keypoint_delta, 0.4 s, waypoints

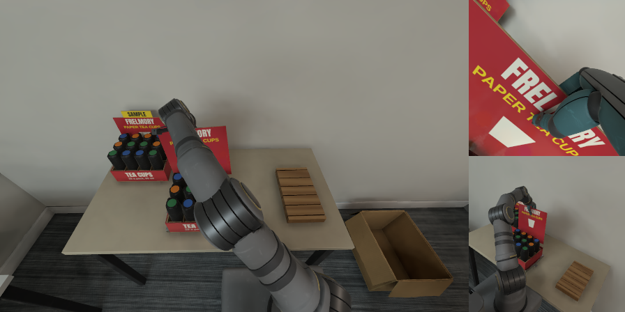R -154 457 540, 7 100 6, -1 -6 100, 0, tips 13 33 103, 18 42 105, 4 44 105. Base. Camera 1541, 0 71 70, 100 0 0

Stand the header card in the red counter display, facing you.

R500507472502499520503496520t505529484i497478487m500491495
